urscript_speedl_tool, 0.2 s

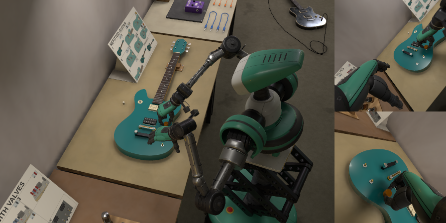R -46 1327 1139, 0 100 1, -97 0 -25, 10, tips 16 29 124, 15 62 126, 7 45 63, -10 43 56, -22 42 51. L -38 1142 862, 0 100 0, 83 0 -55, 96, tips 15 12 123, 21 -106 124, 4 -106 125, -13 -107 122, -28 -104 102. Base. Camera 1400, -2 74 68, 100 3 0

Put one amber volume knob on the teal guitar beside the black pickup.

speedl(in_tool([-0.004, -0.002, 0.001, 0.00, 0.00, 0.00]), a=5) # right
rq_move(255) # right
set_thumb([0.000, 0.000, 0.000]) # right
set_index([0.000, 0.000, 0.000]) # right
set_middle([0.000, 0.000, 0.000]) # right
set_ring([0.000, 0.000, 0.000]) # right
set_little([0.000, 0.000, 0.000]) # right
speedl(in_tool([0.000, 0.000, 0.000, 0.00, 0.00, 0.00]), a=5) # left
rq_move(0) # left
set_thumb([0.000, 0.000, 0.000]) # left
set_index([0.000, 0.000, 0.000]) # left
set_middle([0.000, 0.000, 0.000]) # left
set_ring([0.000, 0.000, 0.000]) # left
set_little([0.000, 0.000, 0.000]) # left
set_base([0.000, 0.000, 0.00])
